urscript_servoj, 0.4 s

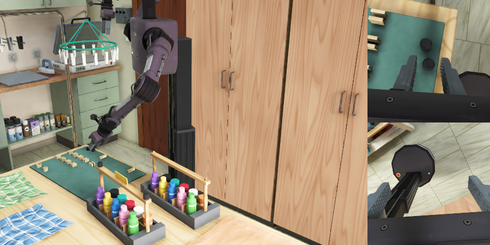R joints 46 142 13 140 -82 74 133, 223 -284 565, 12 6 -99, 2 -100 -6, 110. L joints 43 51 -99 103 -7 -18 -127, 391 64 39, 34 -54 -77, -85 -53 0, 33. Torso joints 924. Base. Camera 636 1920 827, -35 -87 -34, -93 37 0
servoj([0.8042, 2.4811, 0.2207, 2.4412, -1.4275, 1.2847, 2.3174]) # right
rq_move(0) # right
servoj([0.7550, 0.8893, -1.7330, 1.8023, -0.1211, -0.3086, -2.2165]) # left
rq_move(178) # left
set_torso([0.924])
set_base([0.000, 0.000, 0.0000])

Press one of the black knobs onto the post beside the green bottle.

servoj([0.7347, 0.8651, -1.7405, 1.7549, -0.0954, -0.2891, -2.2329]) # left
set_base([0.000, 0.000, -0.0001])
